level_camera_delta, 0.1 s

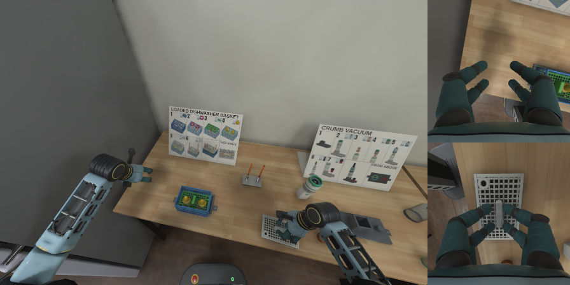R 289 692 158, -18 98 5, 28 0 96, 16, tips 19 -18 129, 19 14 129, -19 14 129, -19 -14 129. L -308 566 327, -1 92 40, 100 0 2, 36, tips 19 26 131, 19 -26 131, -19 -26 131, -19 26 131. Base. Head 0 47. Camera 926, 0 73 68, 100 0 0

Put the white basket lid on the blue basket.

R501517500500500500511t500496501i500507502m500507502r500493502 L492505502499503500499t500500500i500500500m500500500r500500500 B500500500 E501500
